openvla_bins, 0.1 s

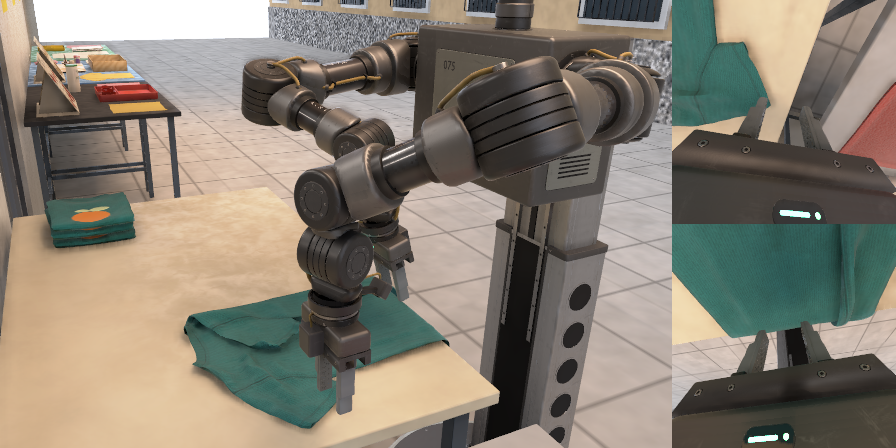R 108 118 1119, 23 85 48, -47 -33 82, 46. L -3 231 825, -1 93 36, 47 32 -82, 47. Base. Camera 583, 1 -93 -36

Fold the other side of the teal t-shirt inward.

137 133 119 128 130 129 107 123 128 131 128 130 130 108 128 128 128
